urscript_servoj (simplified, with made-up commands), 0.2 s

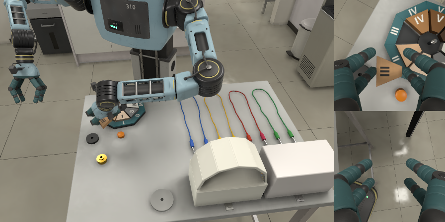R joints 51 90 -66 135 -120 49 -56, 441 -268 110, 52 21 -83, 36 -93 0, 52, tips 19 -34 131, 19 34 131, -19 34 131, -19 -34 131. L joints 71 36 -87 102 -80 69 -153, 381 10 66, -28 -43 -86, -83 55 0, 42, tips 19 29 131, 19 -29 131, -19 -29 131, -19 30 131. Torso joints 726. Base. Camera 926 498 786, -65 -27 -71, -37 93 -1
right: servoj([0.8853, 1.5644, -1.1575, 2.3620, -2.0967, 0.8566, -0.9729])
right: rq_move(137)
right: set_thumb([0.019, -0.034, 0.131])
right: set_index([0.019, 0.034, 0.131])
right: set_middle([-0.019, 0.034, 0.131])
right: set_ring([-0.019, -0.034, 0.131])
left: servoj([1.2451, 0.6234, -1.5210, 1.7889, -1.3913, 1.2074, -2.6624])
left: rq_move(160)
left: set_thumb([0.019, 0.029, 0.131])
left: set_index([0.019, -0.029, 0.131])
left: set_middle([-0.019, -0.029, 0.131])
left: set_ring([-0.019, 0.030, 0.131])
set_torso([0.726])
set_base([0.000, 0.000, 0.0000])

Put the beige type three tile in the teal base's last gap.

right: servoj([0.8847, 1.5646, -1.1581, 2.3616, -2.0976, 0.8553, -0.9729])
right: set_index([0.019, 0.035, 0.131])
left: servoj([1.2528, 0.5421, -1.5637, 1.8583, -1.3928, 1.2480, -2.7248])
left: rq_move(159)
left: set_middle([-0.019, -0.025, 0.130])
left: set_ring([-0.019, 0.024, 0.131])
set_base([0.000, 0.000, 0.0001])
